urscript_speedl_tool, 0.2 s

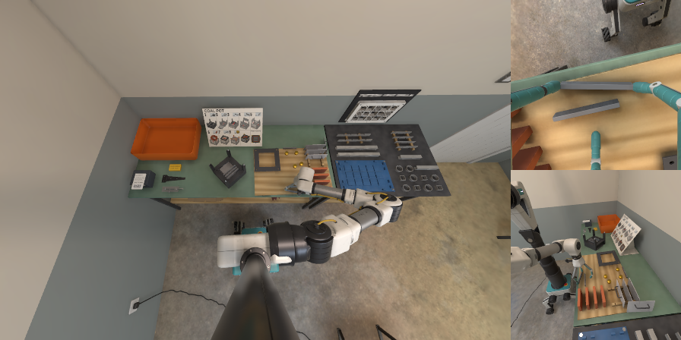R 276 1157 354, 2 100 7, -74 -4 67, 109, tips 0 -66 199, 56 36 199, -43 25 199. Base. Camera 1975, 0 92 39, 100 1 0

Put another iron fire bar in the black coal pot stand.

speedl(in_tool([-0.004, 0.003, -0.049, 0.00, 0.00, 0.00]), a=5)
rq_move(110)
set_thumb([0.000, 0.001, -0.001])
set_index([-0.002, 0.000, -0.001])
set_middle([0.001, 0.003, 0.000])
set_base([0.000, 0.000, 0.00])
